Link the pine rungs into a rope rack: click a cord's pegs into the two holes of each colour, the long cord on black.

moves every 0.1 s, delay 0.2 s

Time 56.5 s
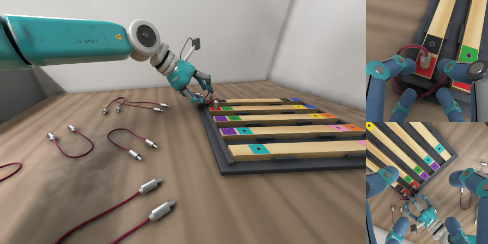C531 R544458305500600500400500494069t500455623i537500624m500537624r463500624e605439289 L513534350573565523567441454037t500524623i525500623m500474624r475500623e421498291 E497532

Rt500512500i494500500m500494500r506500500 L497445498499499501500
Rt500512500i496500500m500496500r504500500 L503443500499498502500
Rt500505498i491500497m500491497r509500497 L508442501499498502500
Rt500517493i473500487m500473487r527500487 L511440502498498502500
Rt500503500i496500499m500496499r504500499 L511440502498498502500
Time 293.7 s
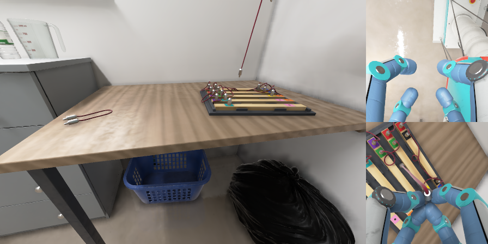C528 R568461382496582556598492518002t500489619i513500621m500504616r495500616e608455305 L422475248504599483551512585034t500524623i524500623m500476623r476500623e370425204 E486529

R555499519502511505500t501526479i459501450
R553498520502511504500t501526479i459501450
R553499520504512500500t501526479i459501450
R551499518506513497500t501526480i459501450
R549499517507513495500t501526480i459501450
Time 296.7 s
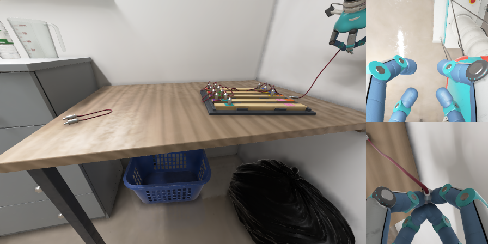C528 R640498372560578519558473424002t500489620i513500621m500504616r495500616e626467293 L422475248504599483551512585034t500524623i524500623m500476623r476500623e370425204 E486528

R481520487509505502500t501525481i459502448
R474522502512501505500t501525481i459502448
R473520511512498509500t501525481i459502447e500526500
R472518515512497511500t501525481i459502447e498544501
R473519514513497512500t501525481i459502447e495553500
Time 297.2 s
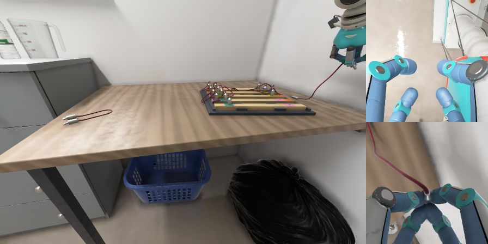C528 R632508365560577523552484416001t500489620i513500621m500504616r495500616e630469288 L422474248504599483551512585034t500524623i524500623m500476623r476500623e370425205 E486529

R472520515517496514500t501525481i459502447e492560495
R470522516521496516500t501525481i459502447e488565491
R470522517521496517500t501525481i459502447e483562489
R468523518520495517500t501525481i459502447e478556489
R472519515517496514500t501525481i459502447e479545488
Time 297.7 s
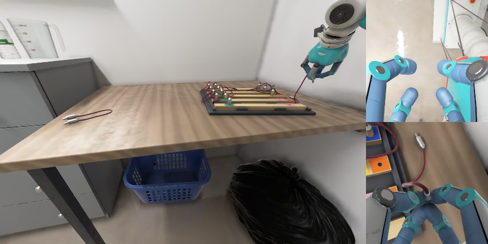C528 R613522376533578554557529423001t500489620i513500621m500504616r495500616e624504285 L422474248504599483551512585034t500524623i524500623m500476623r476500623e369425204 E486529

R481513510514497509500t501525481i459502447e483533489
R489506505509498504500t501525481i459502447e489520492
R496502501504500501500t501525481i459502447
R499499500t501525481i459502447
Rt501525481i459502446
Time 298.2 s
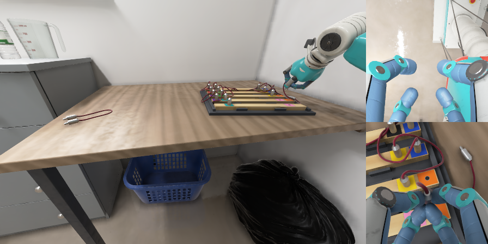C528 R604529381519568571554553435001t500489620i513500621m500504616r495500616e617520281 L422475248504599483551512585034t500524623i524500623m500476623r476500623e370425204 E486529

Rt501524481i459502446
R502501507501500499500t501524481i459502446e494504504
R506506519502500499500t501524482i459502446e482509510
R508511525502500499500t501524482i459502446e476511512
R507513523502500498500t501524482i459502446e477509510
R504512514t501524482i459502446e482508506
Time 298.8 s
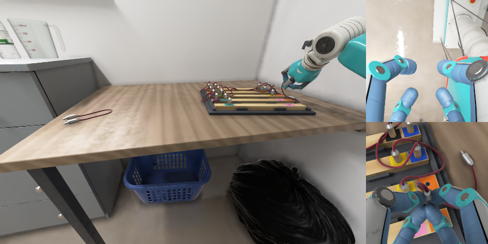C528 R605530385520567572554553435002t500489620i513500621m500504616r495500616e613522283 L422474248504599483551512585034t500524623i524500623m500476623r476500623e370425205 E486529

R502510505t501524482i459502446e488508501
R501507501t501524482i459502446e492507498
R500507499t501524482i459502446e492507498
R500506499t501524482i459502446e492507498
R500506499t501524482i459502446e492506498
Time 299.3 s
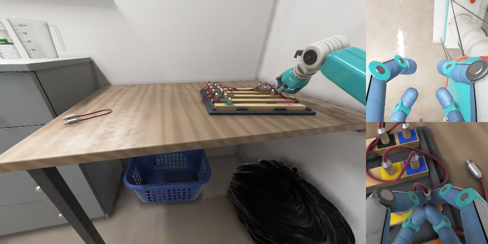C528 R607537392521566573555553436002t500489620i513500621m500504616r495500616e604526285 L422474248504599483551512585034t500524623i524500623m500476623r476500623e370425204 E486529

Rt501524482i459502446e495504499
R500502499500500500500t501524482i459502446
Rt501524482i459502446
Rt501524482i459502445
Rt501524482i459502445
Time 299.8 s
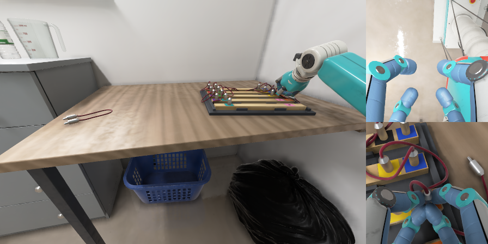C528 R607539392521565573556554436002t500489620i513500621m500504616r495500616e601529285 L422474248505599483551512585034t500524623i524500623m500476623r476500623e370425205 E486529

R500504500t501524482i459502445
R500508500t501524483i459502445e494504499
R500509499t501524483i459502445e491506498
R500511499t501524483i459502445e491506498
R500512500t501524483i459502445e492506499
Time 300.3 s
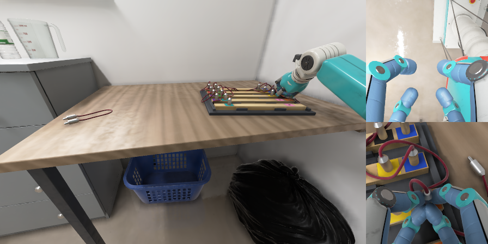C528 R607540392521564574556554437002t500489620i513500621m500504616r495500616e600530285 L422474248505599484551512585034t500524623i524500623m500476623r476500623e370425205 E486529

R500512500t501524483i459502445e492505499
Rt501524483i459502445e494503499
Rt501524483i459502445
R500505499t501524483i459502445
R500501499t501524483i459502445e495501502
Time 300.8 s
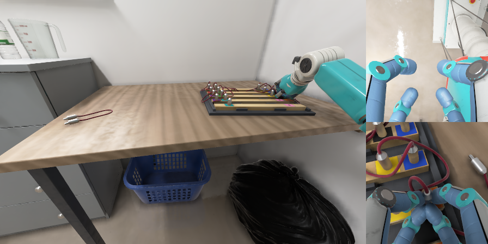C528 R607541392521564574556554437002t500489620i513500621m500504616r495500616e597532285 L422475248505599484551512585034t500524623i524500623m500476623r476500623e370425205 E486529

R501499500t501524483i459502445e494501502
Rt501523483i459502445
R501499499t501523483i460502445
Rt501523483i460502445
Rt501522484i459502447m500471469r530500469
R500498500t501512493i473502479m500484487r517500487
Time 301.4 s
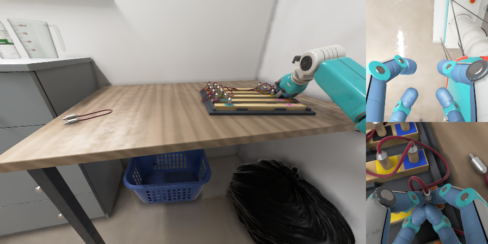C528 R607541392521565573556553436002t500489620i513500621m500504616r495500616e595532285 L422474248504599483551512585034t500524623i524500623m500476623r476500623e370425204 E486529

Rt500499500i499500500m500499500r501500500
R501497500t500498500i501500500m500501500r499500500
R501496500t500498500i502500500m500502500r498500500
Rt500497500i502500499m500502499r498500499
R501495499t500494501i506500500m500508502r493500502
R500494497t500491502i507500501m500512505r490500504
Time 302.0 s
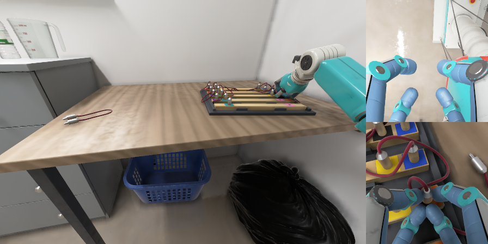C528 R607541392521566573556553436008t500486620i516500622m500507617r492500618e595532285 L422474248504599483551512585034t500524623i524500623m500476623r476500623e370425204 E486529

R499493494t500491502m500512505r489500504
R497490489t500496502m500510504r491500504
R495485483
R495476481500498499500m500504501r496500501
R496466483499496497500
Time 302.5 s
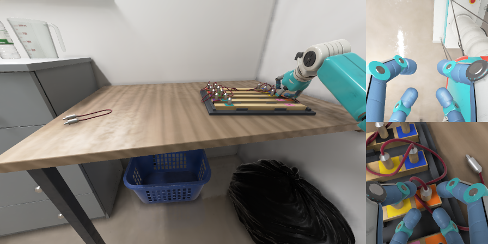C528 R606537389521565573556553436032t500475623i523500623m500521622r479500622e596533283 L422474248504599483551512585034t500524623i524500623m500476623r476500623e370425204 E486529

R500466489497491492500r499500500
R505474495495484485500e524484504
R509485499493477479500e531481500
R513492502492471474500e533479497
R514496504492467472500e533477496
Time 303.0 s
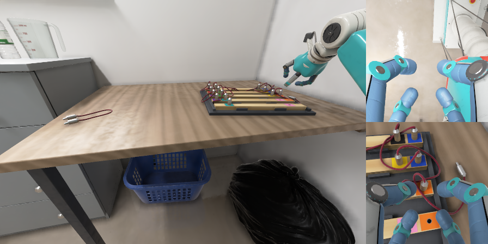C528 R606523383519566573571543443034t500476623i523500623m500523623r476500623e602529284 L422474248504599483551512585034t500524623i524500623m500476623r476500623e370425204 E486529

R515497505492466471500e531475496
R515497505493466470500e528474496
R515496505494465470500
R515496504495465471500
R515496504496465471500
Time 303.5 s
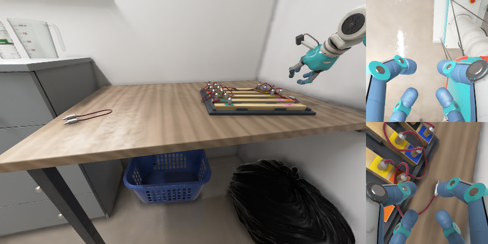C528 R613521385511569572599490495034t500476623i524500623m500523623r476500623e619516282 L422474248504599483551512585034t500524623i524500623m500476623r476500623e370425204 E486529

R514497505497464470500
R514496505498464470500
R515496505499464471500
R515496505500465471500
R515496505501465471500
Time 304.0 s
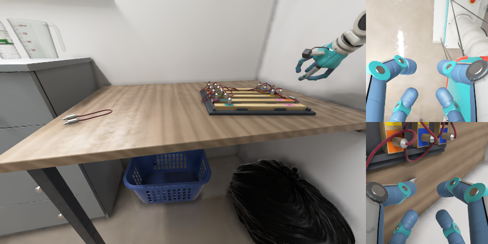C528 R621519388502570571562443554034t500476623i524500623m500523623r476500623e629503281 L422474248504599483551512585034t500524623i524500623m500476623r476500623e370425204 E486529

R514496505501464471500
R514497505502464471500
R514499504503465471500
R511506504503468474500
R509516505504471477500
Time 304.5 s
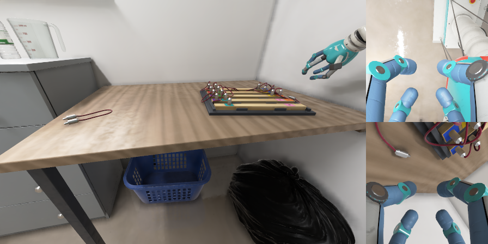C528 R629518391493571570481430569034t500476623i524500623m500523623r476500623e631494282 L422474248504599483551512585034t500524623i524500623m500476623r476500623e370425204 E486529

R505526506504476481500
R502534505503480484500
R500531504502486488500
R500521503502492493500
R499511501501495496500
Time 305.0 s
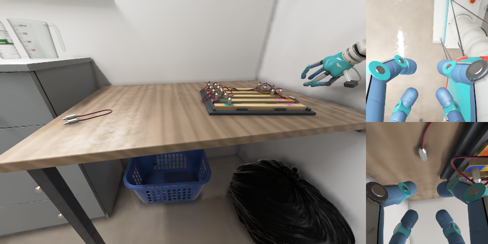C528 R632529394486571569427445541034t500476623i524500623m500523623r476500623e628497285 L422474248504599483551512585034t500524623i524500623m500476623r476500623e370425204 E486529

hold
hold
R500500500
R500506505
R499512511
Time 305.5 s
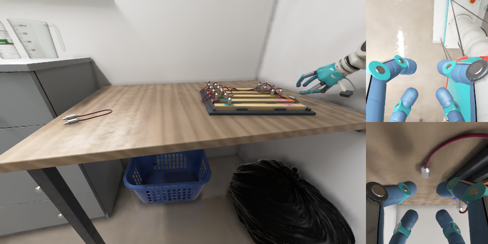C528 R632536395485571569420450533034t500476623i524500623m500523623r476500623e625500287 L422474248504599483551512585034t500524623i524500623m500476623r476500623e370425204 E486529

R497517516
R497519517
R498514512
R498508507
hold
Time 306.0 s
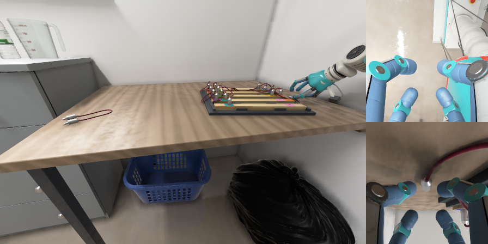C528 R631543401485571569420450533034t500476623i524500623m500523623r476500623e616500296 L422474248504599483551512585034t500524623i524500623m500476623r476500623e370425204 E486529

hold
hold
R500501499t500508500i492500500m500492500r508500500
R500502499t500511500i488500500m500489500r511500500
R499502500t500511500i488500500m500488500r512500500
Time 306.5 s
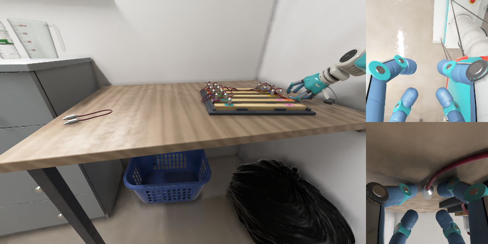C528 R631545403485571569420450533032t500478623i523500623m500523623r477500623e613499299 L422474248504599483551512585034t500524623i524500623m500476623r476500623e370425204 E486529

R500501500t500505497i492500496m500492496r509500496
R500502499t500518487i474500480m500476482r524500482
R500503499t500529474i460500460m500465463r535500463
R500502499t500533469i458500453m500467461r533500461
Rt500531472i459500455m500469465r530500466
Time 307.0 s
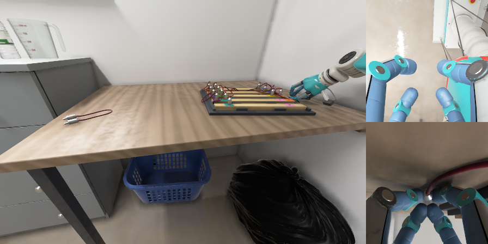C528 R631547403485571569420450533004t500487621i514500621m500505616r496500616e612499299 L422474248504599483551512585034t500524623i524500623m500476623r476500623e370425204 E486529

Rm500469466r530500467
Rt500528474m500469467r529500468
hold
R500502499
hold
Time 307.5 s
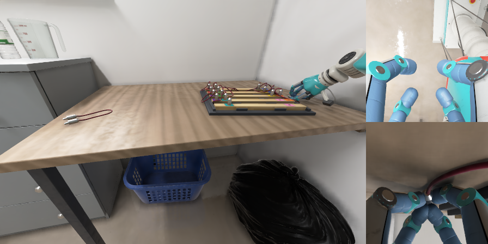C528 R631547403485571569420450533002t500490619i514500621m500505616r496500615e612499299 L422474248504599483551512585034t500524623i524500623m500476623r476500623e370425205 E486529

hold
hold
hold
hold
hold
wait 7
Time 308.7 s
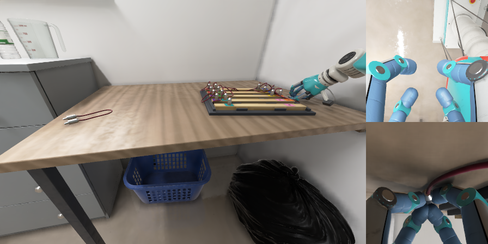C528 R631547403485571569420450533002t500490619i514500621m500505616r496500615e612499300 L422474248505599483551512585034t500524623i524500623m500476623r476500623e370425205 E486529

hold
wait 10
R501496499500499499500
R500489499500498497500
R499475498502495492500t500527477i460500458m500471470r528500471
R497465495503491487500t500522483i464500467m500475478r523500479
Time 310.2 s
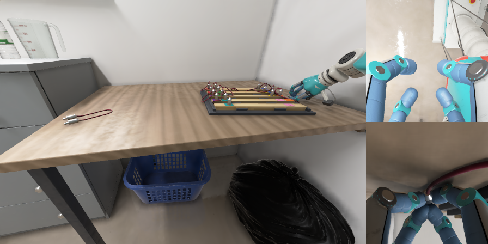C528 R631546403485571569420451533002t500490619i514500621m500505616r496500615e612499299 L422474248504599483551512585034t500524623i524500623m500476623r476500623e370425204 E486529

R493462490503485479500t500520485i467500472m500478482r520500483
R488465485503480472500t500522484i465500469m500476480r522500481
R483468480503476466500t500524480i462500463m500473474r526500475
R479471477503472461500m500473475r525500476
R476474474501470458500t500520486i467500472m500479482r520500483
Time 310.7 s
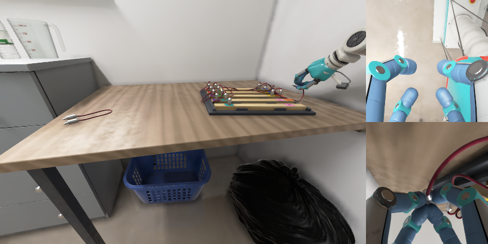C528 R628530399493571570403479512002t500489620i514500621m500505616r496500616e624496290 L422474248504599483551512585034t500524623i524500623m500476623r476500623e370425204 E486529

R475479473499471458500t500514491i473500481m500485490r513500490
R474486472497471458500t500511493i477500485m500489493r510500494
R473492470496470458500t500512493
R472495469494470457500m500488492r511500493
R473498469492472457500
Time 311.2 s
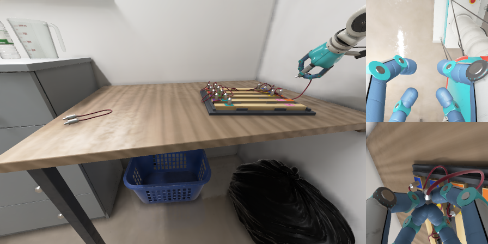C528 R616518385511570571424552461003t500489620i515500622m500506617r496500616e635485280 L422474248504599483551512585034t500524623i524500623m500476623r476500623e370425205 E486529

R475503472491474460500
R479509476491477464500
R485516483491480469500
R490522489492484475500
R495520494495490484500
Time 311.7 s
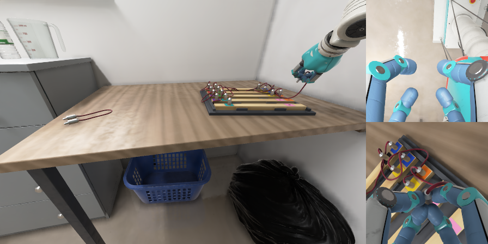C528 R603520370528565571506572431004t500489620i515500622m500506617r495500617e636477279 L422474248504599483551512585034t500524623i524500623m500476623r476500623e370425204 E486529

R498515498497495491500
R500508499
hold
R500499499500500500500
hold
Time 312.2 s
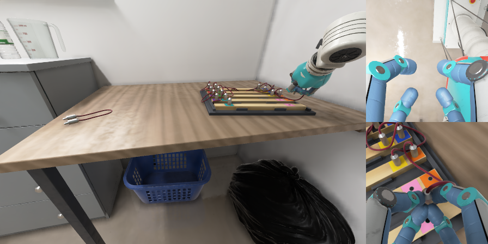C528 R600529367534562570537560429004t500489620i515500622m500506617r495500617e634482282 L422474248504599483551512585034t500524623i524500623m500476623r476500623e370425204 E486529

R502499502
R508502513499499501500
R513507523498499501500
R514510525497500500500
R512511520498500500500
R507510511
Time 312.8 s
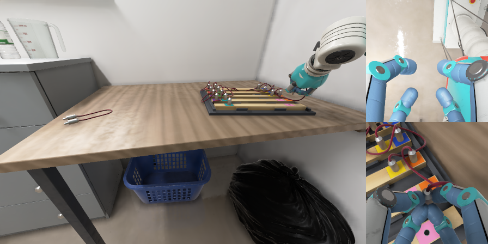C528 R604531374533564569537558428004t500489620i515500622m500506617r495500617e632484284 L422474248504599483551512585034t500524623i524500623m500476623r476500623e369425204 E486529

R502508503
R500507500
R500507499
R500506499
R500507498t500516489i472500480m500483487r516500488
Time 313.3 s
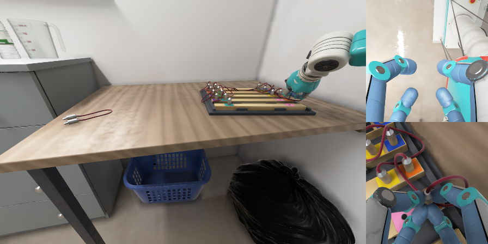C528 R606537378533565568537558427004t500489620i515500622m500506617r495500617e631487285 L422474248504599483551512585034t500524623i524500623m500476623r476500623e370425204 E486529

R500507499t500519486i468500474m500478482r520500483
Rt500522483i464500469m500475477r523500478
Rt500525479i462500463m500472472r526500473
Rt500527476i459500457m500469467r529500468
Rt500528474i459500455m500468465r530500466
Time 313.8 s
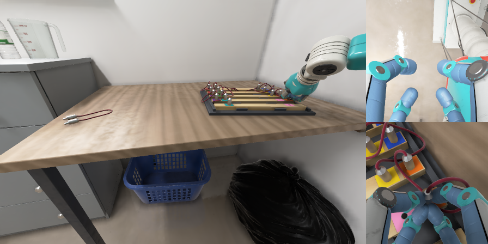C528 R606538378533564569537558428003t500489620i514500621m500506617r496500616e631487285 L422475248505599483551512585034t500524623i524500623m500476623r476500623e370425205 E486529

Rr529500467
R502503499
R501499498
R501493497
R498486493
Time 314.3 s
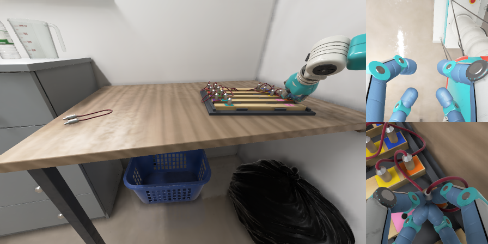C528 R606538378533564569537558428002t500490619i514500621m500505616r497500616e631487285 L422475248505599483551512585034t500524623i524500623m500476623r476500623e370425205 E486529

R493481487501500499500t500525480i462500463m500472473r525500474
R490483482501500498500t500520485i466500472m500477481r520500482
R489487479501500498500t500520486i467500473
R491490482501500498500
R493492487501500499500t500516490i472500480m500483488r515500489
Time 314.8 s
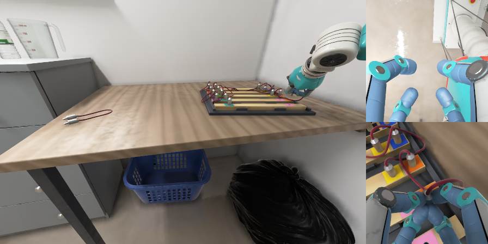C528 R603531372534564569538558428003t500490619i514500621m500506616r497500616e633482283 L422474248504599483551512585034t500524623i524500623m500476623r476500623e370425204 E486529

R497495494t500512493i477500485m500488492r510500493
R499498498m500488492
Ri477500485
hold
hold
